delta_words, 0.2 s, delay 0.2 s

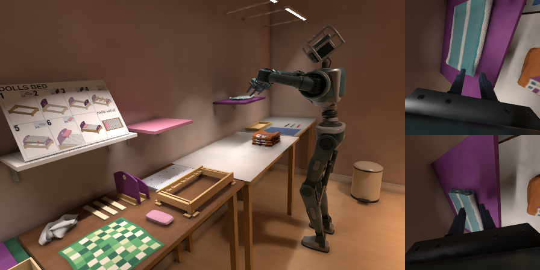R 483 153 2047, -63 69 35, 56 72 -42, 32. L 385 153 1920, -50 70 51, 56 71 -42, 32. Base. Camera 1362, -2 25 97, 100 7 0

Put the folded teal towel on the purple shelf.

R right 77 up 36 near 43 tipnear 4 tipright 5 L right 61 up 37 near 64 tipnear 4 tipright 5 B500500500
